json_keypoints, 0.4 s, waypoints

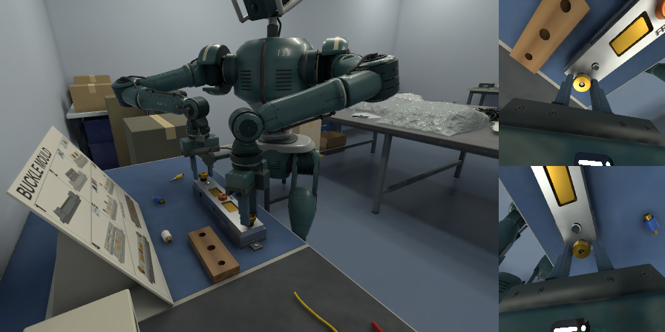R 323 -149 868, -1 0 -100, 71 -70 -1, 38. L 515 77 870, 0 1 -100, -99 12 0, 31. Base. Camera 992 256 1188, -88 -32 -36, -34 94 -3
{"right": {"points": [324.0, -149.5, 988.0, 302.2, -128.9, 868.2, 343.6, -169.3, 867.7]}, "left": {"points": [514.8, 75.3, 990.0, 489.9, 80.0, 870.0, 540.4, 73.6, 870.1]}, "base": [0.0, 0.0, 0.000]}

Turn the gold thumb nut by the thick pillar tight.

{"right": {"points": [324.1, -149.9, 988.4, 316.2, -142.6, 868.4, 330.4, -156.6, 868.3]}, "left": {"points": [515.1, 75.3, 990.0, 505.4, 78.1, 870.0, 525.3, 75.5, 870.1]}, "base": [0.1, 0.2, 0.000]}
